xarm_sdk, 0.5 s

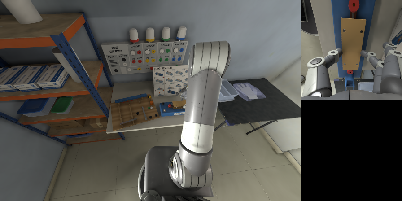R 564 -120 956, 3 3 -100, 99 13 3, 54, tips 0 -40 176, 30 98 175, 0 37 178, -30 94 176. Base. Camera 15 158 1683, 61 1 -79, 2 -100 0
arm.set_servo_cartesian([563.7, -120.3, 955.5, 178.2, -1.2, 97.4])
arm.set_gripper_position(299)
arm.move_thumb(0.0, -39.8, 175.8)
arm.move_index(30.3, 98.0, 175.4)
arm.move_middle(0.0, 37.1, 178.0)
arm.move_ring(-30.3, 94.5, 176.2)
base.move(0.0, 0.0, 0.0)

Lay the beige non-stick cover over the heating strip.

arm.set_servo_cartesian([562.9, -120.1, 936.1, 177.8, -1.6, 97.4])
arm.set_gripper_position(218)
arm.move_thumb(0.0, -29.3, 173.9)
arm.move_index(30.3, 97.6, 175.6)
arm.move_middle(0.0, 21.3, 175.0)
arm.move_ring(-30.3, 94.3, 176.3)
